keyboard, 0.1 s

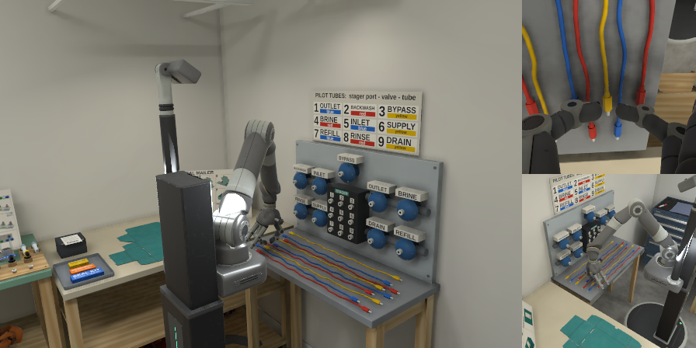R 6 775 1843, -7 100 2, -85 -5 -53, 17, tips 0 -21 158, 30 122 159, 0 19 160, -30 122 159. Base. Camera 810, -1 23 97, 100 4 0

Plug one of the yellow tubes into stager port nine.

> f8 x1
